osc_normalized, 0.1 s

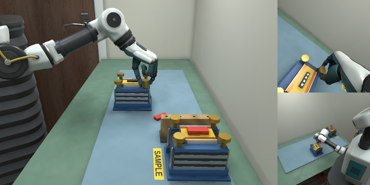R 474 -346 120, 0 -1 -100, 86 -51 0, 8, tips 12 30 124, 17 63 125, 7 44 69, -10 42 62, -22 41 56. Base. Camera 120 -961 398, 43 80 -41, 88 -47 -1

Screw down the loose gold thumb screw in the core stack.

[0.000, 0.000, 0.000, 0.000, 0.000, 0.000, 0.84, -0.016, -0.065, 0.016, -0.008, 0.063, 0.015, 0.000, 0.000, 0.000, 0.000, 0.000, 0.000, 0.000, 0.000, 0.000, 0.000, 0.000, 0.000]
